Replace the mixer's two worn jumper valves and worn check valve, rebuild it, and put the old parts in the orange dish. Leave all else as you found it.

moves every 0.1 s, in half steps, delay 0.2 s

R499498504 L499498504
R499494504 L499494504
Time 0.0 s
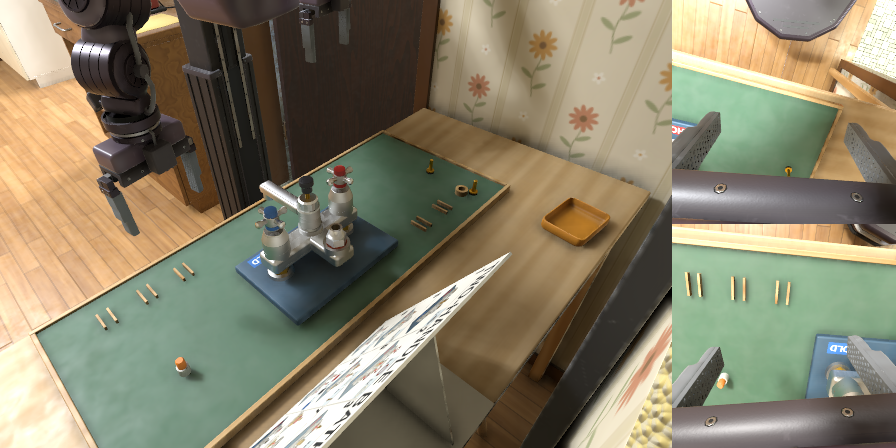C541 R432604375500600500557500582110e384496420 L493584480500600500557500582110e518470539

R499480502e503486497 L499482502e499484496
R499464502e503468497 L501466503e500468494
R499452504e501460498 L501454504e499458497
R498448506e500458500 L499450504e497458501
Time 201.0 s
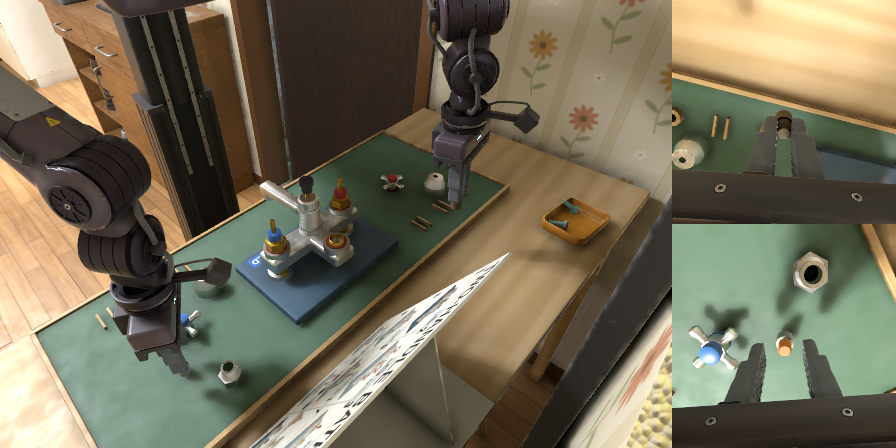C541 R441634331500600500525500403032e387517355 L550616393508600495442500419011e534513462

L597514532483500475500e515502541
L595516531483500475500
L595516531483500475500
L593518531483500477500
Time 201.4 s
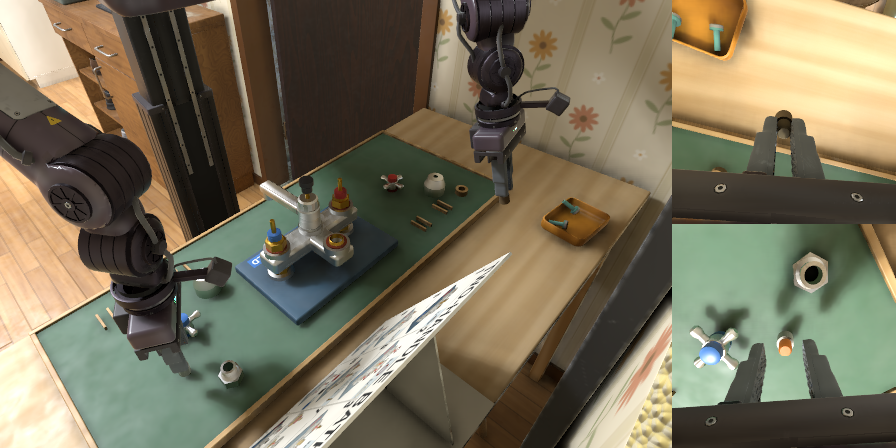C541 R441633331500600500525500403032e387517355 L572619400525595482442500419011e539513474

L589520529484500480500
L579520528487500483500
L569520522490500486500
L555520517491500488500
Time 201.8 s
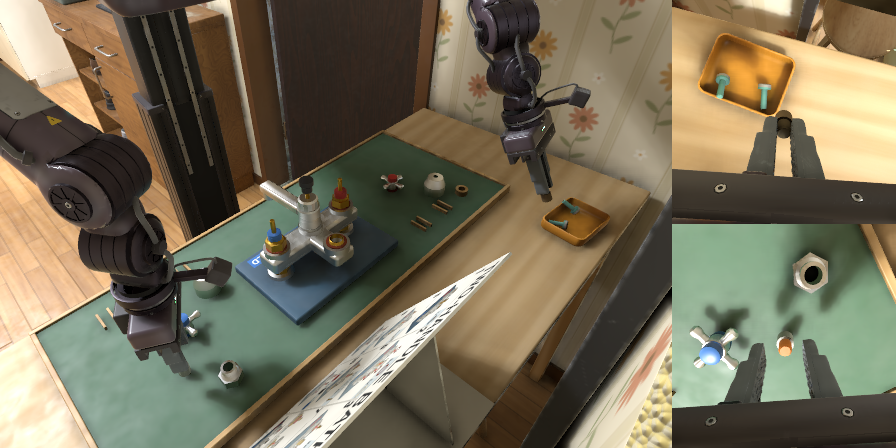C541 R441633331500600500525500403032e387517355 L593624406540587472442500418011e541517482

L543520515494500492500
L530520511498500495500e488536487
L517518506497500497500
L506512506
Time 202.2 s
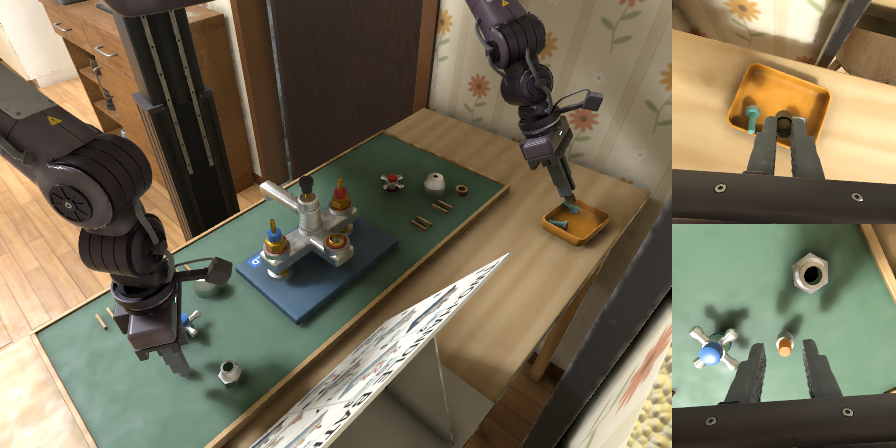C541 R441633331500600500525500403032e387517355 L605629410546583467442500419011e540523483

hold
hold
hold
hold
hold
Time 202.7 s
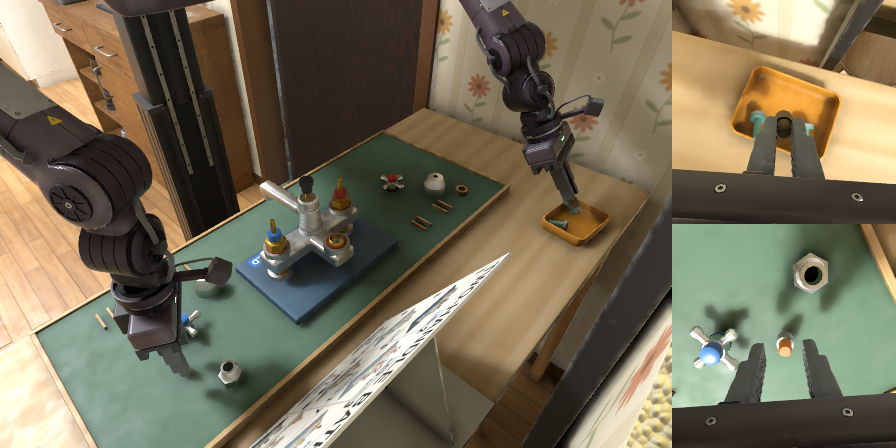C541 R441633331500600500525500403032e387517355 L607631410547582466442500418011e539526482

L496496501
R496500499
L496496501
R497498501
hold
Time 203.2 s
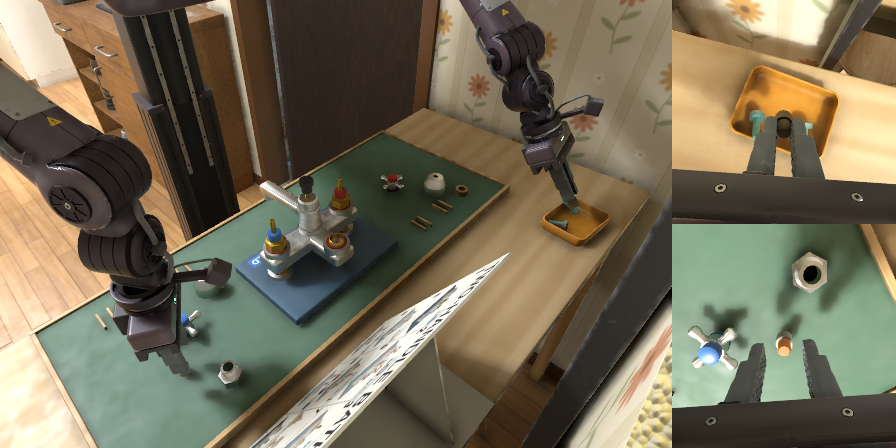C541 R441634331500600500525500403032e387517355 L607631410547582467442500418011e539526482

hold
R493512502 L499516502
R491524501500500500468 L497532501
R494522500 L496534501
R496510501 L497526501500500500510
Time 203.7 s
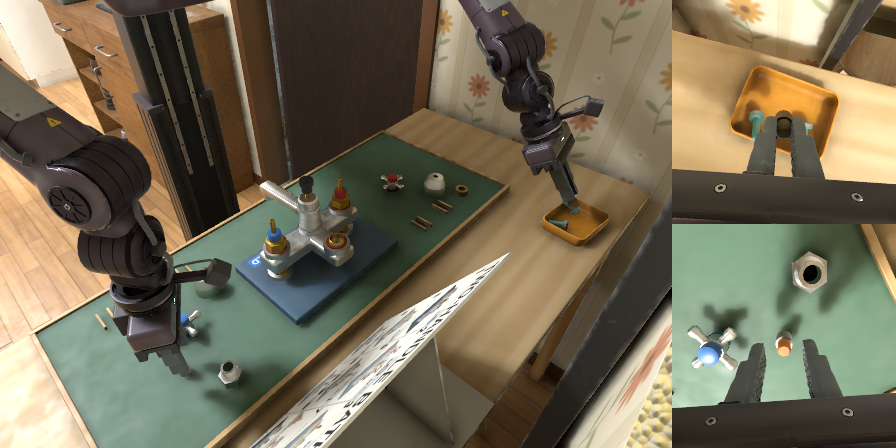C541 R441634331500600500525500403032e387518355 L607631410547582466442500418011e538528481

R497502501 L497516501
L497504501
L497498503
hold
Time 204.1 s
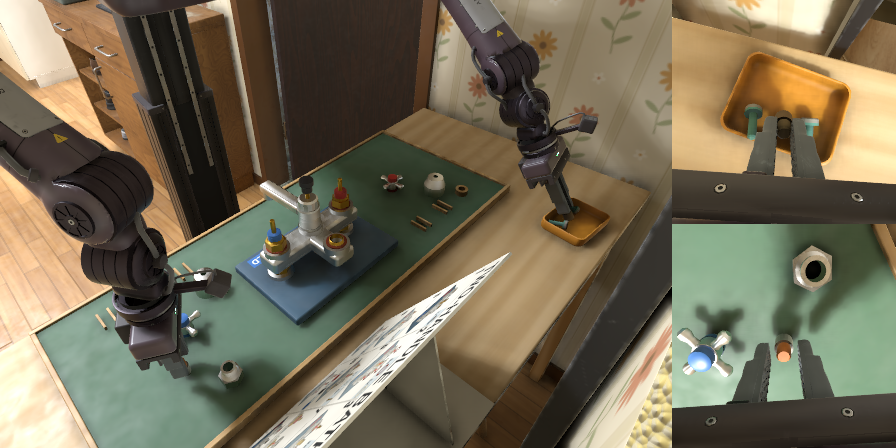C541 R440638330500600500525500403017e388519355 L607639410546582467442500419011e536533478

hold
hold
hold
hold
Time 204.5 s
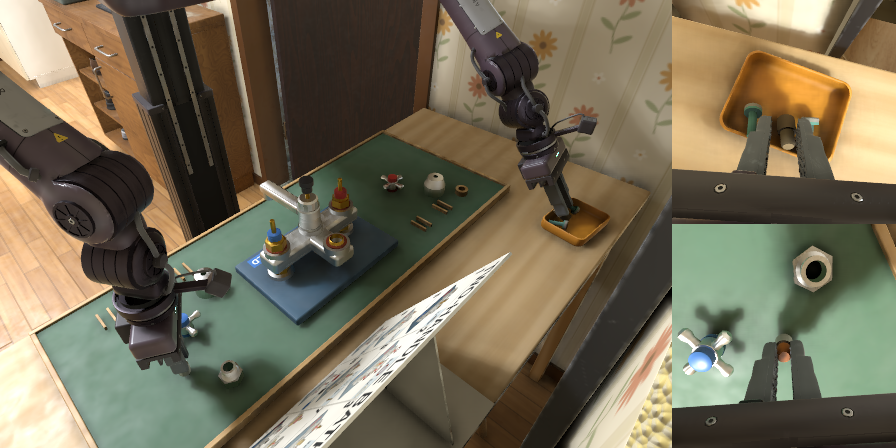C541 R440638331500600500525500403011e388519355 L607640410547582467442500419021e535533478

R506478508498496499500 L490476505502500501540
R517460519498494499500 L475458510503500503500
R535452533500492500500 L450456523506500508500
R554456551502488501500 L425468533510500514500
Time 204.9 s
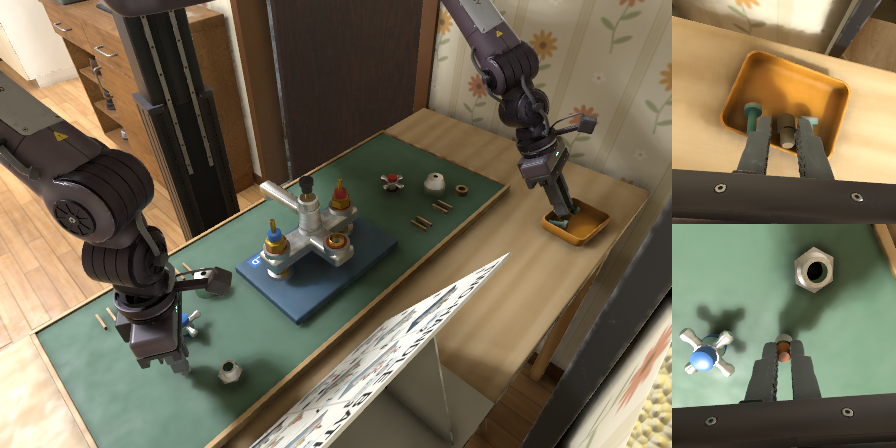C541 R441636331500600500526500404011e387518355 L606638410546582467442500419021e537531479

R566460559499484502500 L412476535514500520500
R571464563499484502500 L403482536517500525500
R573466564500484500500 L399486539520500528500e506472508
R573468564501482498500 L399490539521500531500
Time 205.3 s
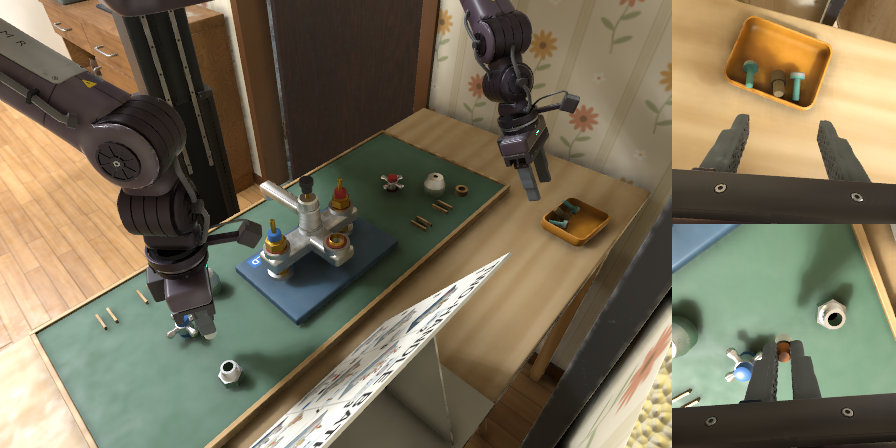C541 R452627341500600500535500406011e393514355 L592630416538588473442500419061e542521490

R573468564501480498500 L399492539521500531500
R572470566500482500500 L404496538520498528500
R573474564500482500500 L412500535517500523500
R570478561500482500500 L422502530514500520500
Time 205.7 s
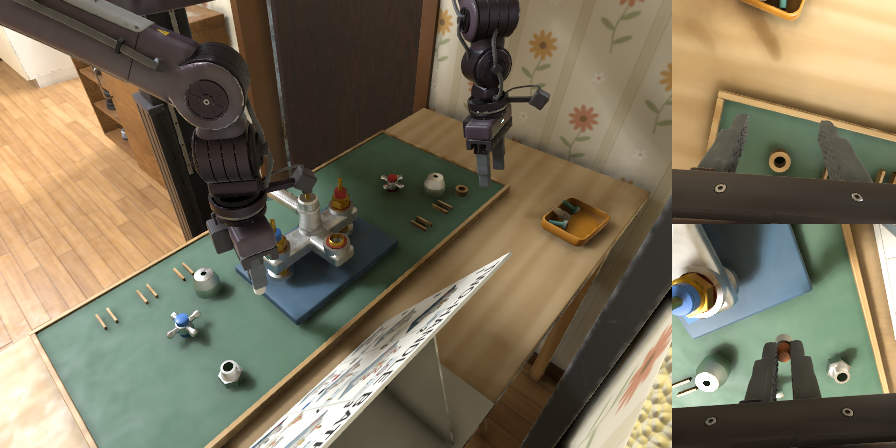C541 R469620355500600500548500412011e405511358 L570628424518597487442500419061e543515493

R563482556500482500500 L432506525512500515500
R554486551500482500500 L444510521507500511500
R545490541500484500500 L459512515504500508500
R539496535501486498500 L471514511503500503500
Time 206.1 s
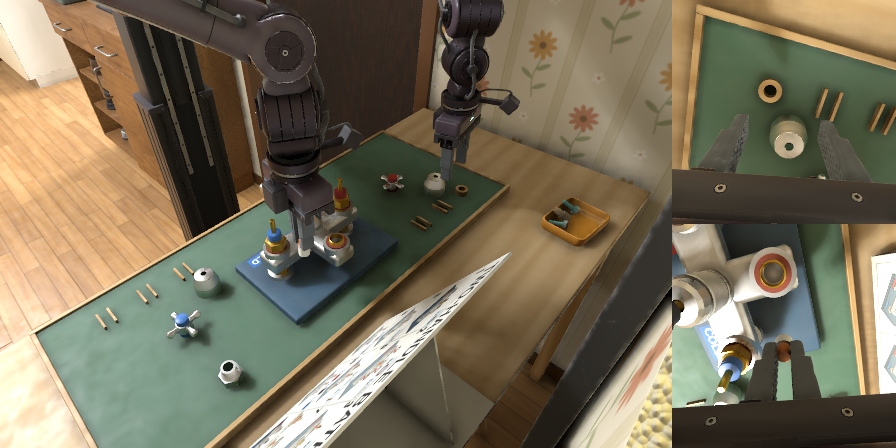C541 R485615368500600500559500419011e419510365 L553628431504600497442500418061e543515494

R529504527501486498500 L483510505
R517508519501488498500 L494502500502500501500
R507506509 L498498499
hold
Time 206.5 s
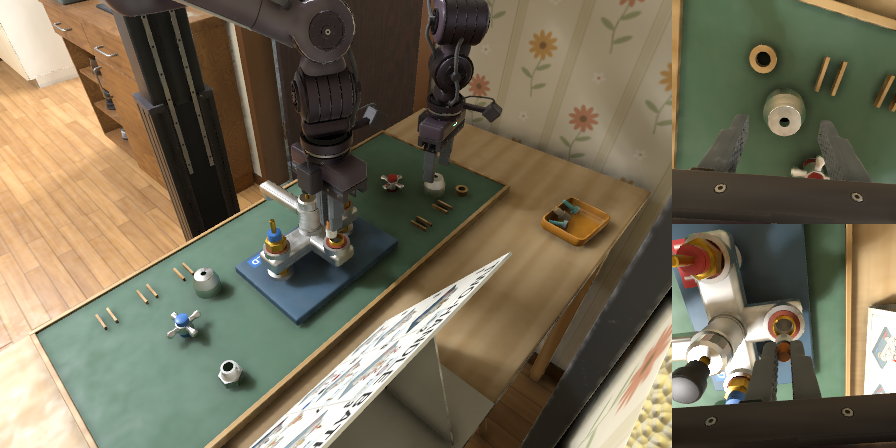C541 R495614376500600500568500427011e428511371 L547631434500600500442500418061e542517494

hold
hold
hold
hold
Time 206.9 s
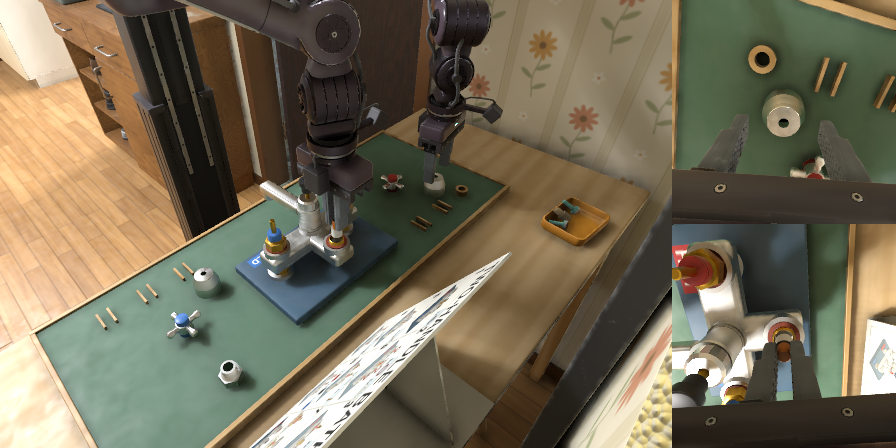C541 R496615377500600500570500429011e429512372 L547631433500600500442500418061e542517493

hold
R494500500499500502500
hold
R496498501
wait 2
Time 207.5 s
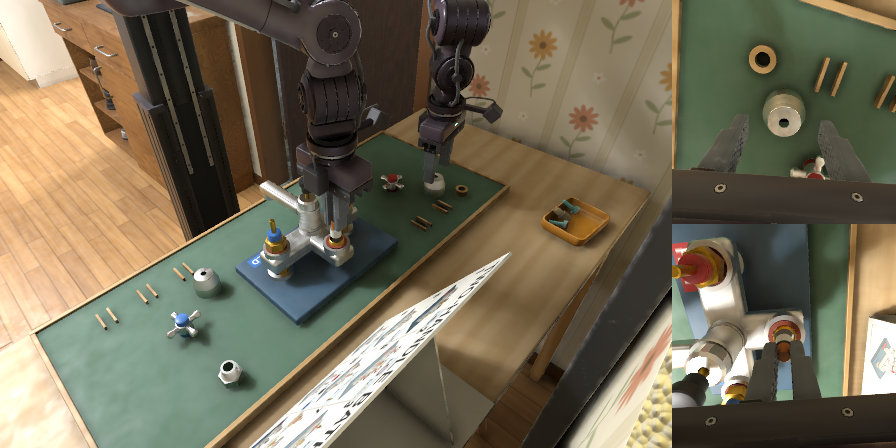C541 R496615377500600500570500429011e430512373 L547632434500600500442500418061e542517493

R497514501 L497516501
R497530501 L497532501
R496530501 L497534501
R496520499 L497528501500500500460e496512482
L497518501498500499460e497506484
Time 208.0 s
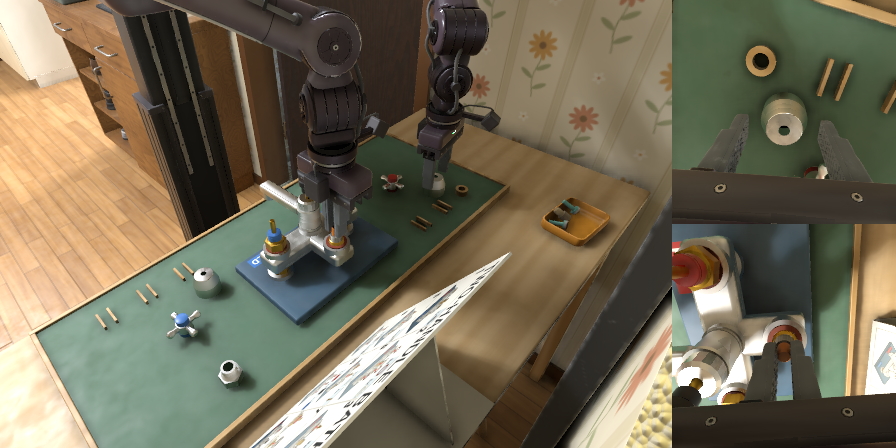C541 R496620377499600500570500429011e430514374 L547636434500600500442500418061e542519492

R496500501 L498506499498500499460e498504489
Le498508493
L497500501500500500460
L497498501500500500490
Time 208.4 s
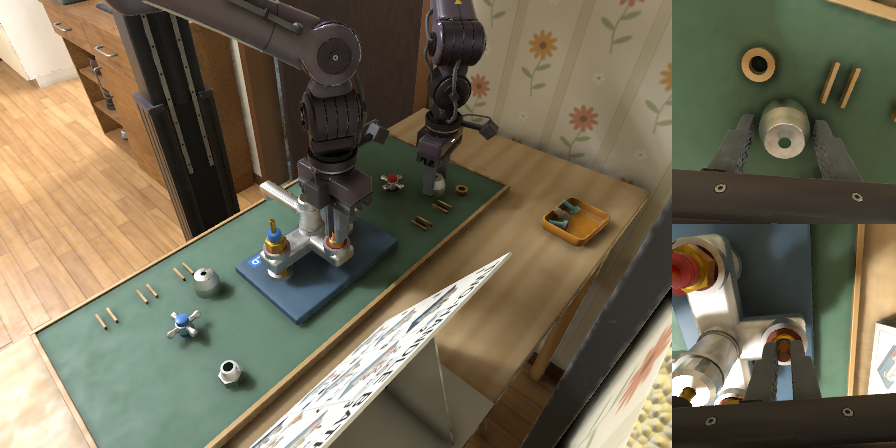C541 R496621377500600500570500429011e431515374 L547640434500600500442500419051e542521490

L497498501501500498490
L497498501501500498490
hold
hold
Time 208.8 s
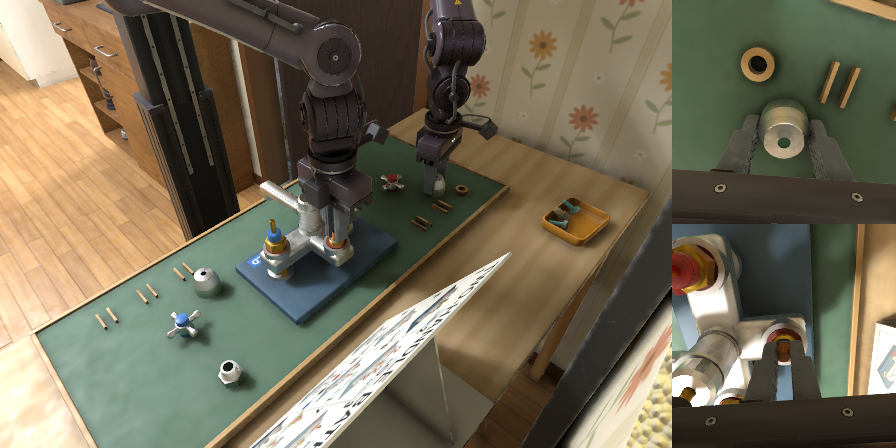C541 R496621377500600500570500429011e431515374 L547640434500600500442500419043e541521490

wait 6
R497500501500500500521
hold
hold
hold
hold
L497498501500500500500
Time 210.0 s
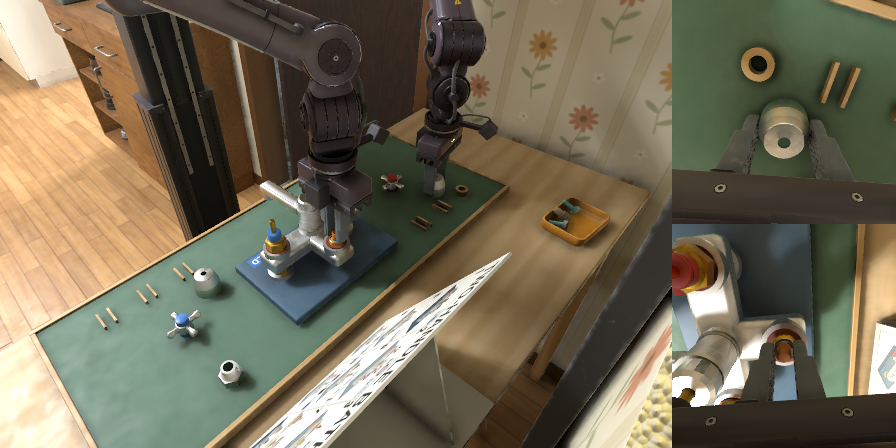C541 R496622377499600500570500429016e431515374 L547640434500600500442500419043e542521490

R497486497501500498513
R498468489501502498500
R498466463500506500500
R500482434500510500500
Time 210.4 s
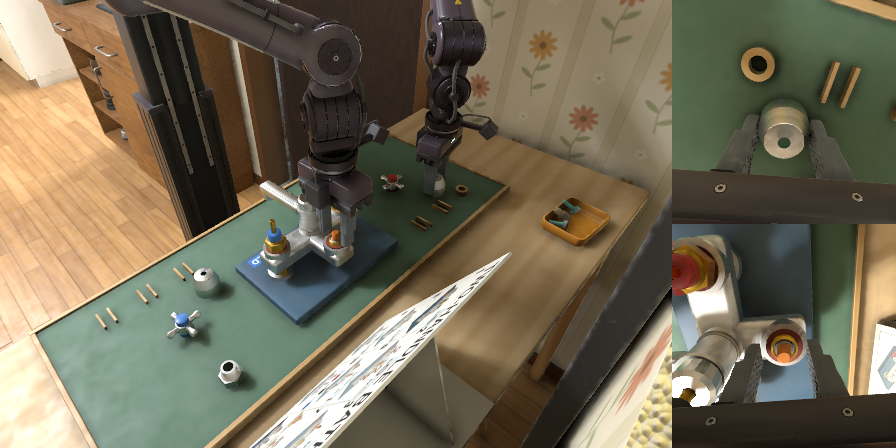C541 R496621377500600500570500429045e430515374 L547640434500600500442500419043e542521490

R499496413500514500500
R492506402500516500500 L498498499
R482512400500516500500
R470516405498516499500
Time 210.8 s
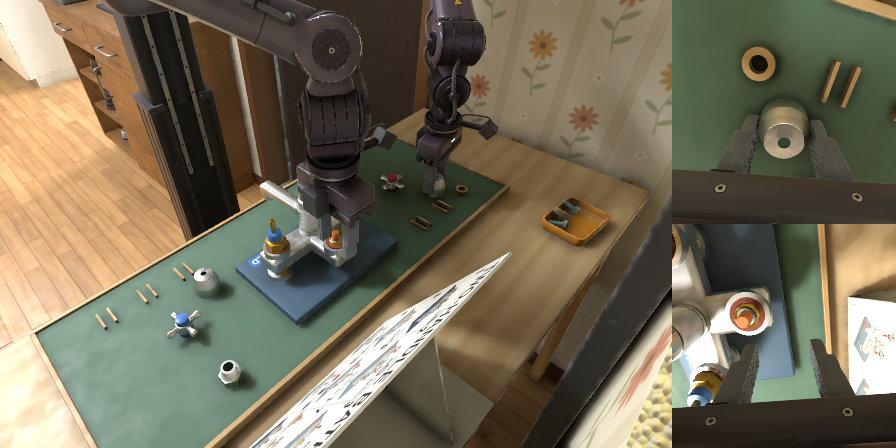C541 R496617363500600500565500424045e430513373 L547640434500600500442500418043e542521490

R454518414498518499500
R433522426500520500500
R417526439498520499500
R411528456498518499500
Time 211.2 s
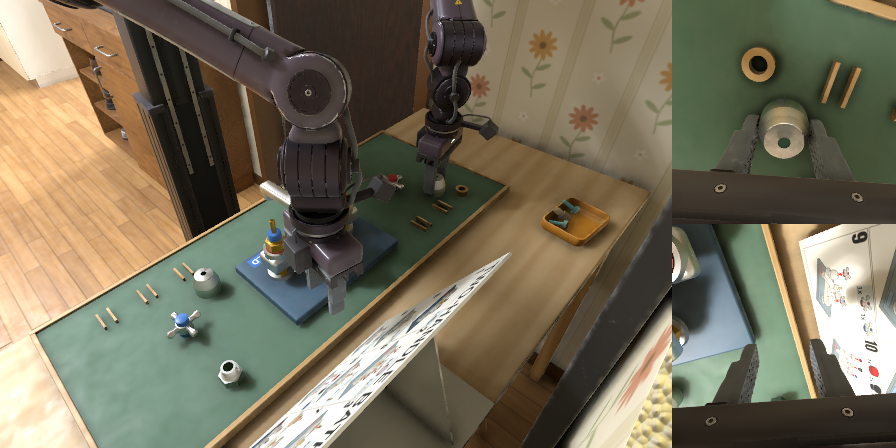C541 R491620342499600500554500416045e430518374 L547640434500600500442500419043e542521490

R413526470501518498500
R421522479501518498500
R431520486500518500500
R442520490500516500500
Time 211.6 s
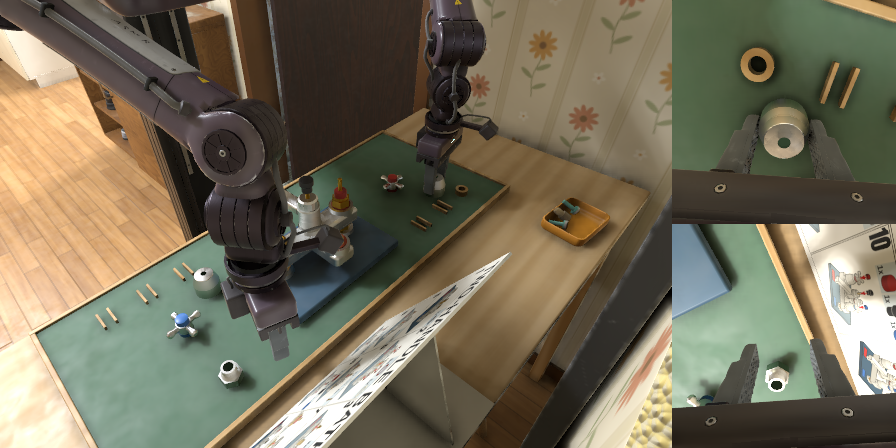C541 R475626332500600500543500410045e415519364 L547640433500600500442500419043e542521490

R456520493500514500500
R470520496500512500500
R481516500500510500500
hold
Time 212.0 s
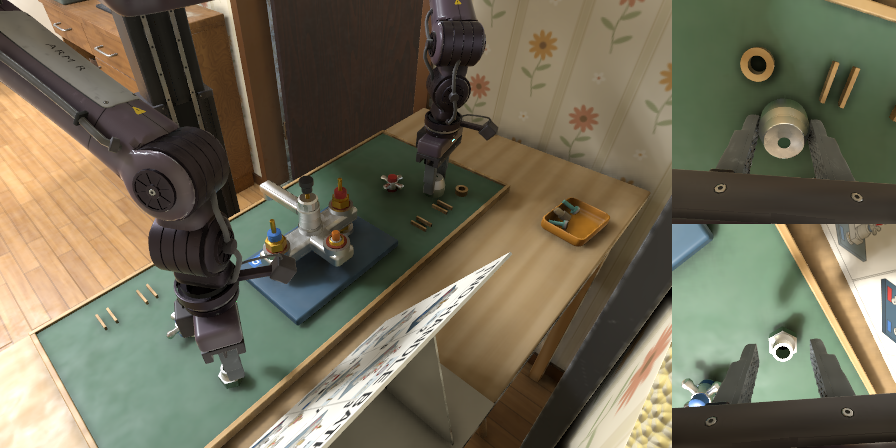C541 R460632328500600500529500404045e405521359 L547640434500600500442500418043e542521490

hold
hold
hold
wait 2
R499498504
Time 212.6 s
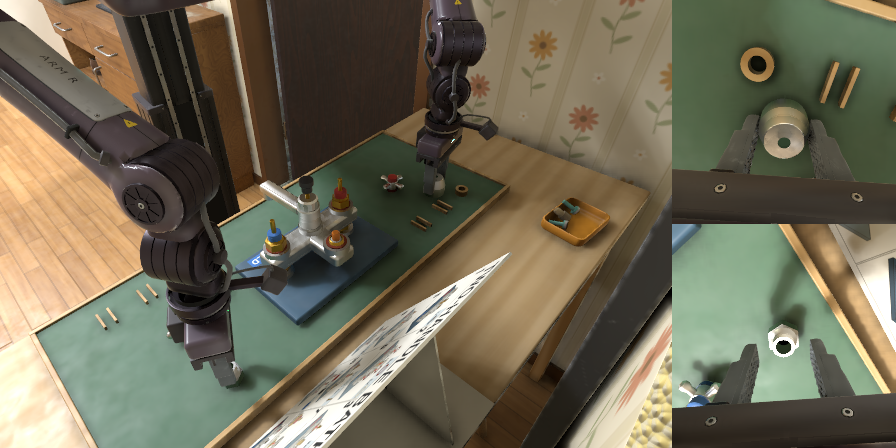C541 R458634328500600500525500403045e403522359 L547640434500600500442500419043e542521490

hold
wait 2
R497514501
R497528501500498500500
R495530502
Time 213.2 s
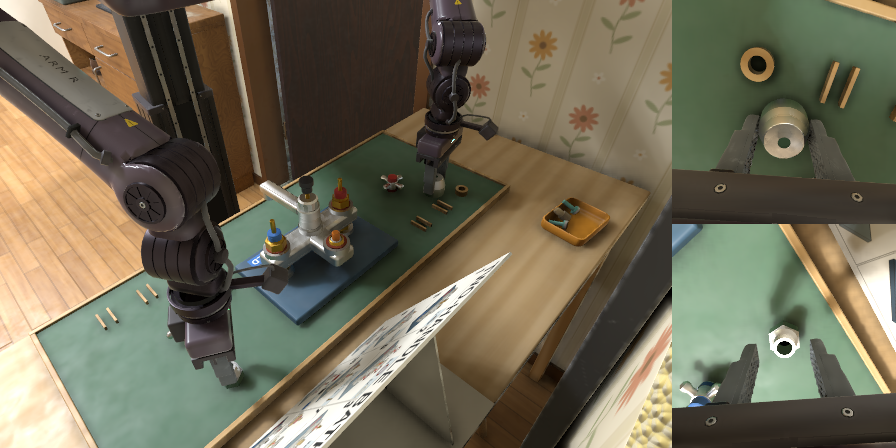C541 R458634328500600500525500403045e403522359 L547640434500600500442500419043e542521490

R497524501498500499460
R497516503500500500460
R497506501500500500460
R497502501
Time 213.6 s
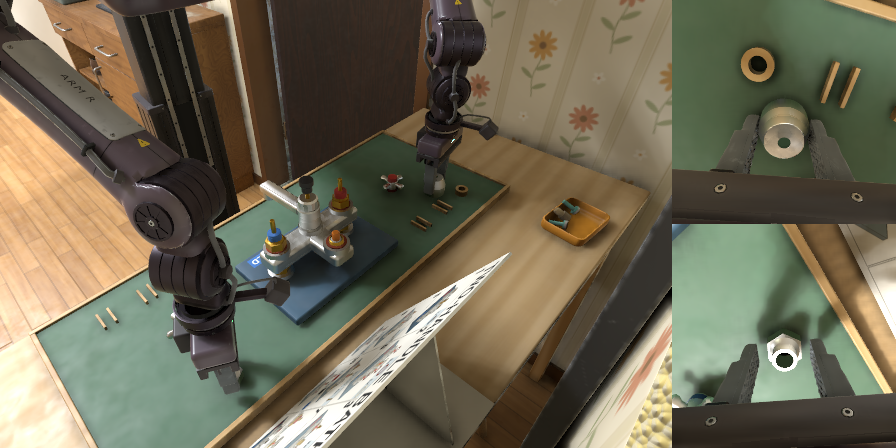C541 R458640328500600500526500403045e406526361 L547640434500600500442500419043e542521490

hold
hold
hold
hold
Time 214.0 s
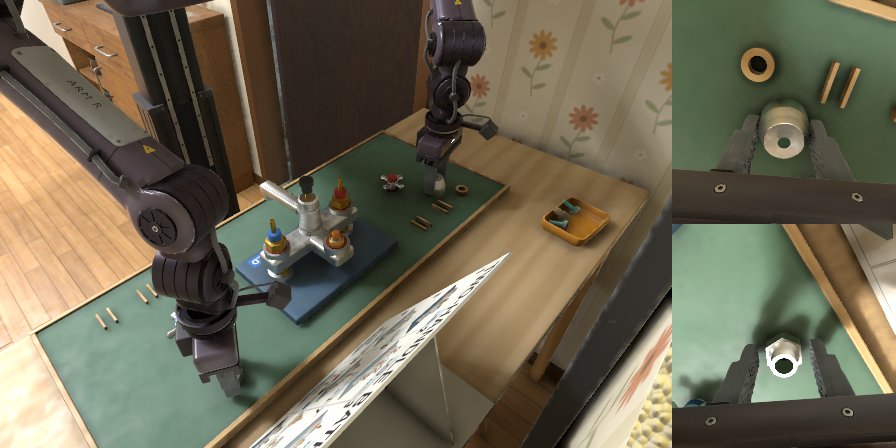C541 R458641328500600500526500403045e407527362 L547640434500600500442500419043e542521490

hold
R495498502500500500465
hold
hold
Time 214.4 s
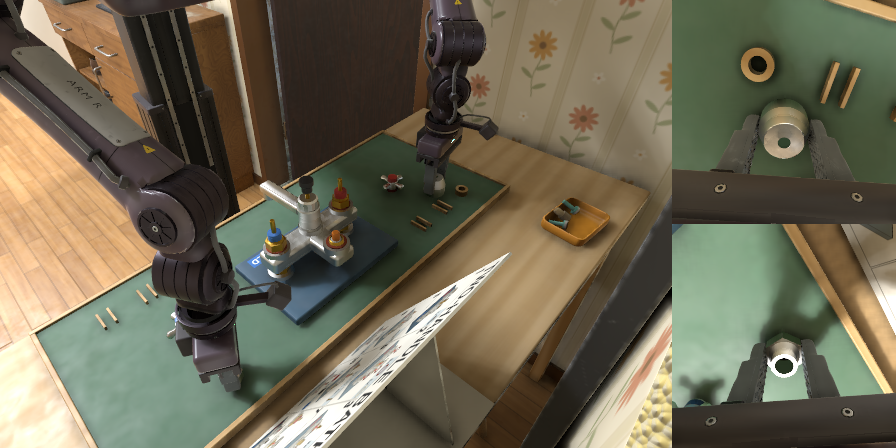C541 R458641328500600500526500403030e407527362 L547640434500600500442500419043e542521490

R497498501
hold
R499494504
R504476512500492500500
R512456521500484500500
R527448539500476500500
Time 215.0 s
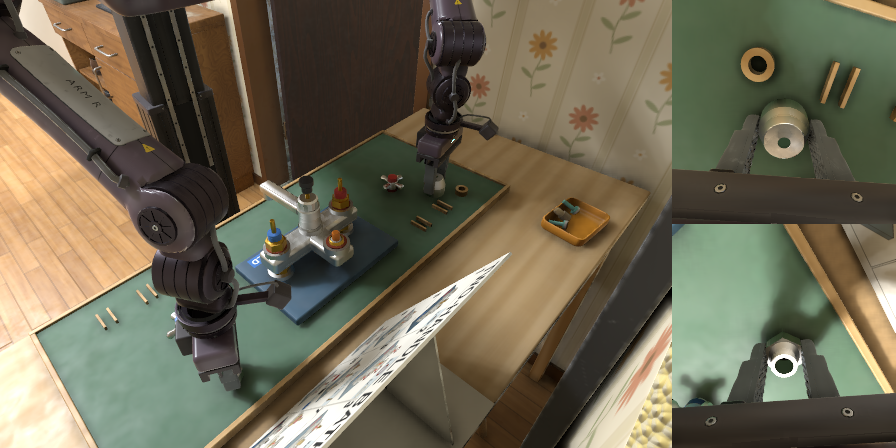C541 R458641328500600500527500404029e407527361 L547640434500600500442500419043e542521490

R541448559500470500500
R551450573500464500500
R554452576500460500500
R557454579500458500500
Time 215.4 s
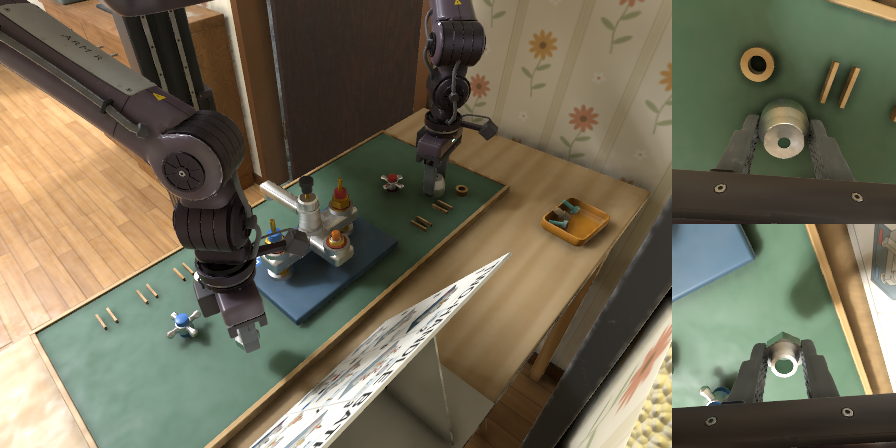C541 R466630338500600500546500411029e406519359 L547640433500600500442500419043e542521490

R557456579502456501500
R557462579502454501500
R556466577500454500500
R549470572500456500500
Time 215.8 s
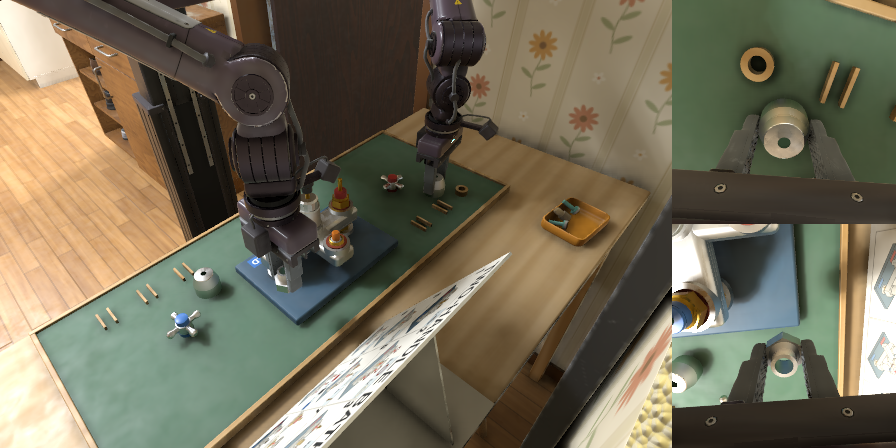C541 R478621353500600500569500428029e414512362 L547640434500600500442500419043e542521490

R544474562500458500500
R537484553500460500500
R531490545501464498500
R522500533501468498500
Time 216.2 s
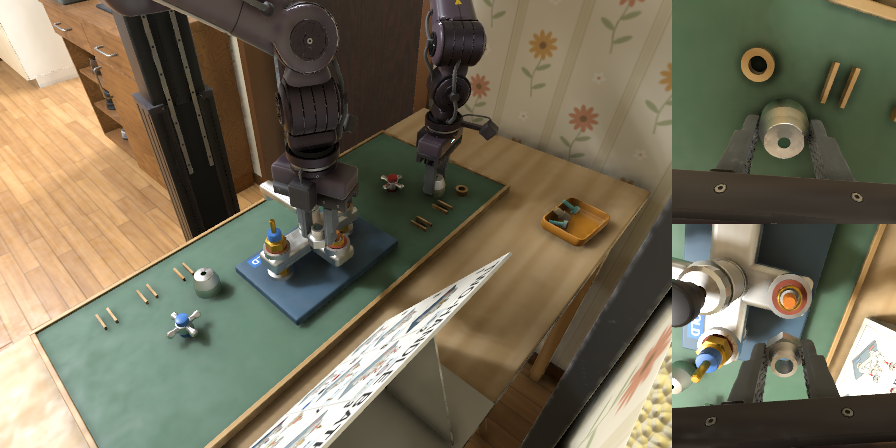C541 R491614371499600500591500460029e424508368 L547640434500600500442500419043e542521490

R513506524500472500500
R506504513500484500500
hold
hold
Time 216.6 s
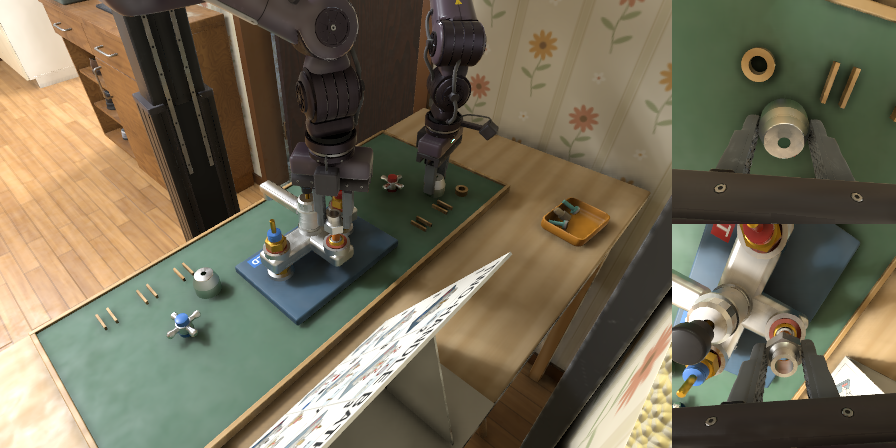C541 R496615377500600500598500482029e431507373 L547640434500600500442500419043e542521490

hold
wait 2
R496500501
R494500498
hold
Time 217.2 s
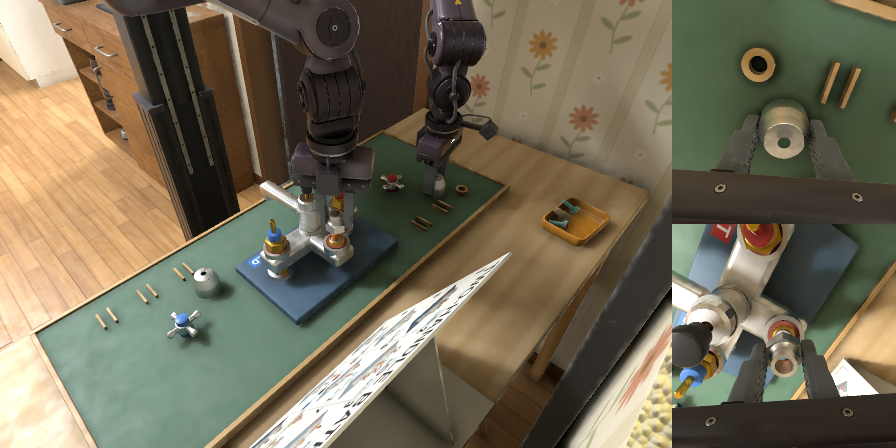C541 R496615377500600500598500482029e431507374 L547640434500600500442500419043e542521490

hold
hold
R497514503
R497530503
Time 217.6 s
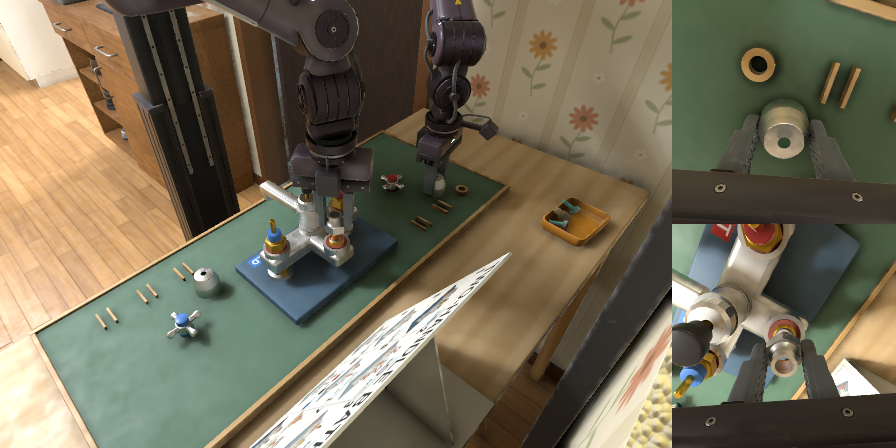C541 R496615377500600500598500482029e431507374 L547640434500600500442500419043e542521490

R497528501
R498518499
R496510501
hold
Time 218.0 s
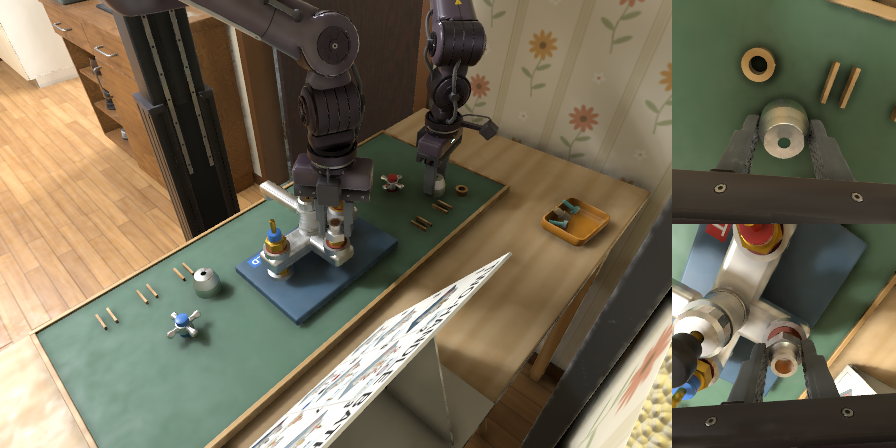C541 R496620377500600500598500482029e432510375 L547640434500600500442500419043e542521490

hold
R496502501500542500500
R496502501500586500500
R496502501500602500500
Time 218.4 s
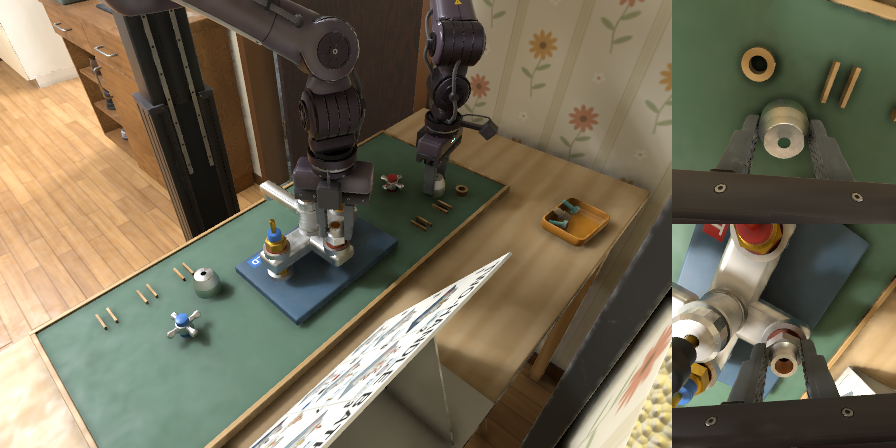C541 R496621377500600500598500482029e432511375 L547640434500600500442500419043e541521490

R496502501500602500500
R496502501500602500500
R496502501500602500500
R495502502500602500500
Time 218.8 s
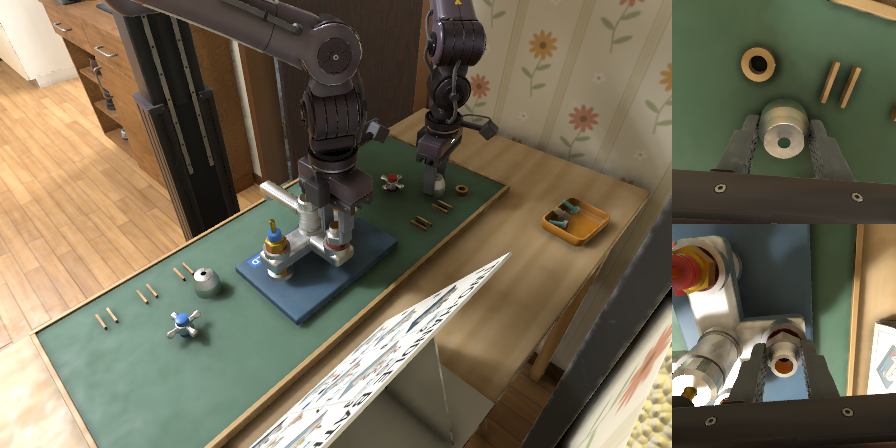C541 R496621377500600500563500422029e430517374 L547640434500600500442500419043e541521490

R493502502500604500500
R493502502500604500500
R495502502500602500500
R494502504500602500500
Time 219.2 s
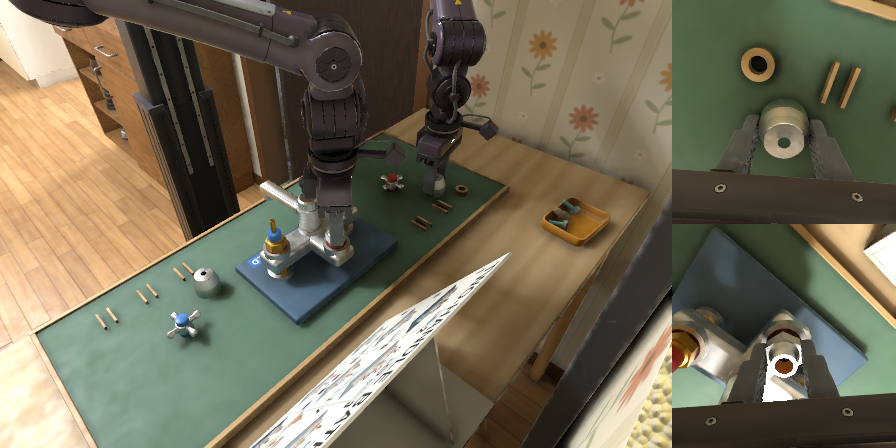C541 R496621377500600500490500401029e428523373 L547640434500600500442500419043e542521490

R494502504500602500500
R494502504500602500500
R494502504500602500500e502516507
R494502504500602500500e506504506
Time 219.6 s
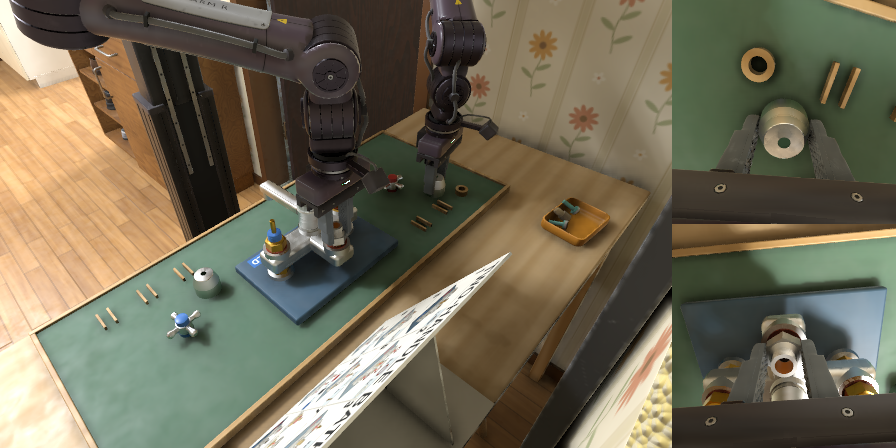C541 R496621377500600500423500436029e426528373 L547640434500600500442500419043e542521490

R496500505500602500500e506500506
R496500505500602500500e506504506
R496500505500602500500e506504506
R496500505500602500500e506504506
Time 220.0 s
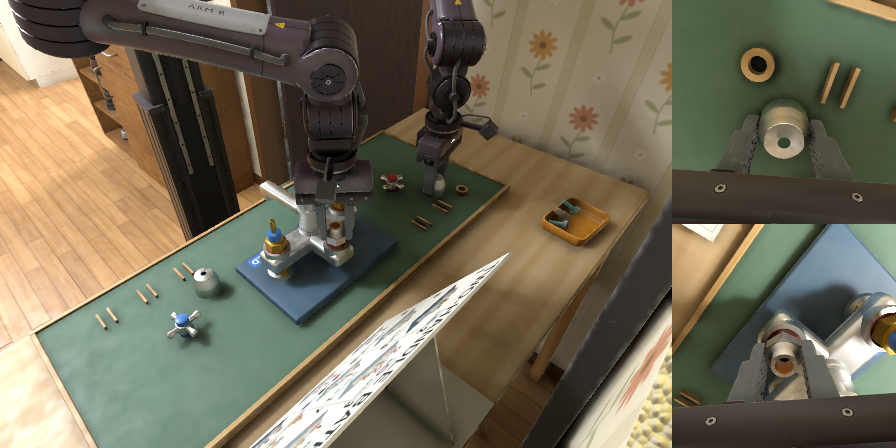C541 R496621377500600500400500509029e425530373 L547640434500600500442500419043e541521490

R496500505500604500500e507498505
R498500506500604500500
R499500504500602500500e506500506
R499500504501602498500e508492503
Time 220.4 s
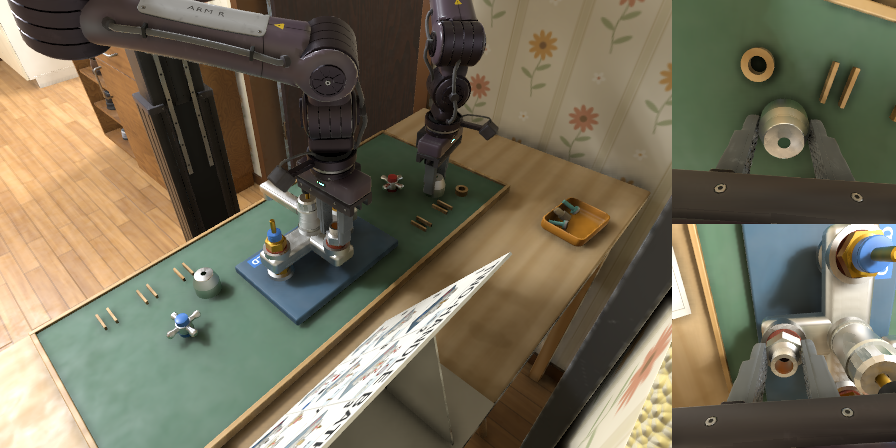C541 R496621377500600500436500577029e425530373 L547640434500600500442500419043e542521490

R499500504501602498500
R499500504501602498500e505502504
R499500502501602498500
R499500502501602498500e505502504
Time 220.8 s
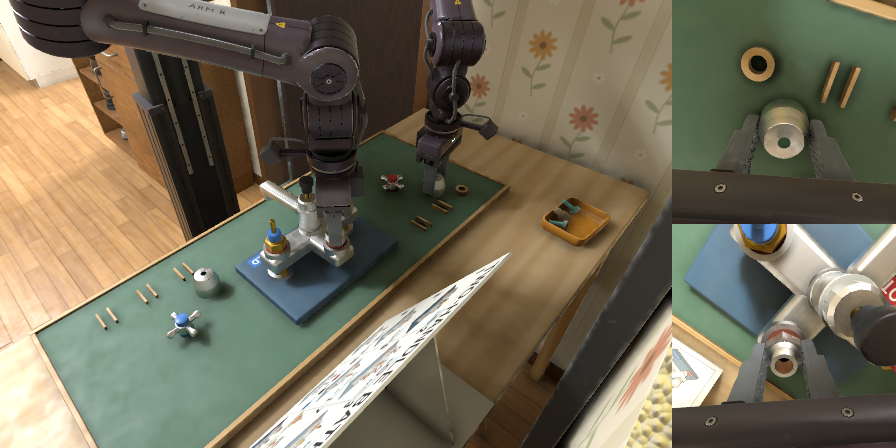C541 R495621377500600500509500600029e425530374 L547640434500600500442500419043e541521490

R497500501501598498500
R497500501500582500500
R497500501498558499500
R497500501499532497500
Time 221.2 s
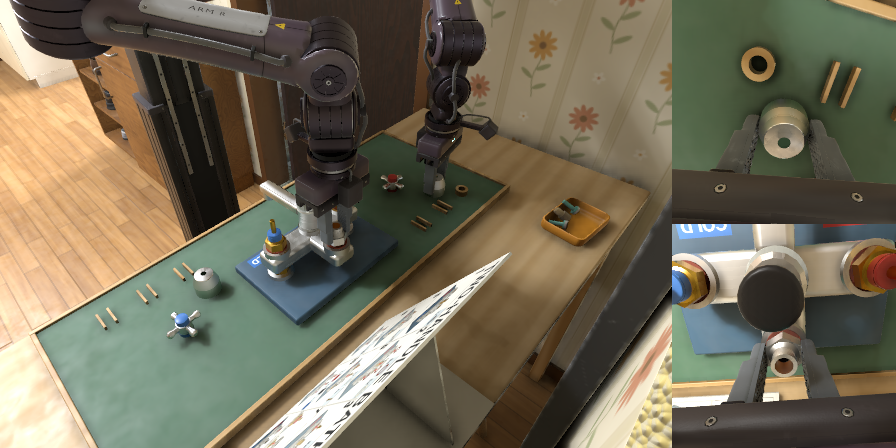C541 R496621377500600500570500572029e425531374 L547640434500600500442500418043e541521490

hold
hold
R497500501500500500513
hold
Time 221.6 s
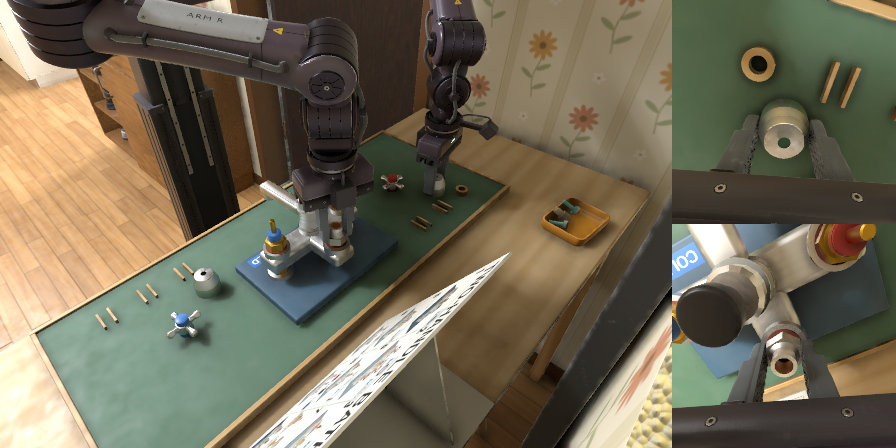C541 R496621377500600500591500542029e425533374 L547640434500600500442500419043e542521490

hold
hold
R496498499500496500500
R496496499500484500500
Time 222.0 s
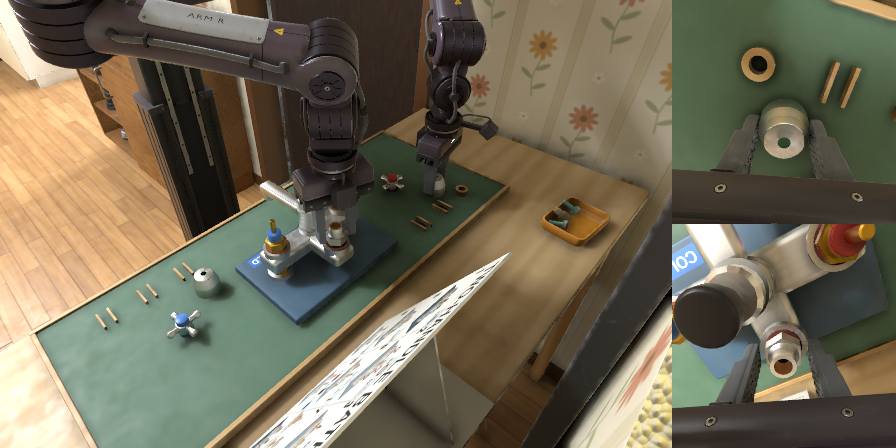C541 R496622377500600500591500541042e425533374 L547640434500600500442500419043e542521490

R496496499500466500500e506484500
R496496501501436498500
R497498501501408498500
R496498501500396500500
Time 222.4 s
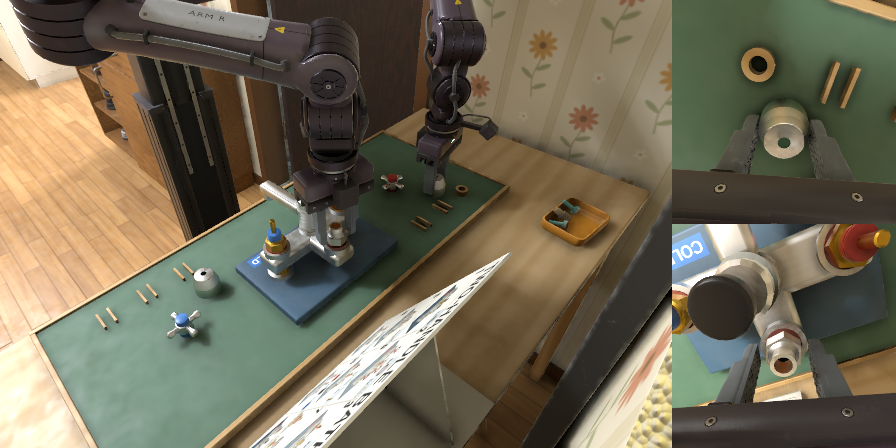C541 R496621377500600500587500550042e425531374 L547640434500600500442500419043e542521490

R497498501500396500500
R497498501500396500500
R497498501500396500500e518470504
R496498501500394500500
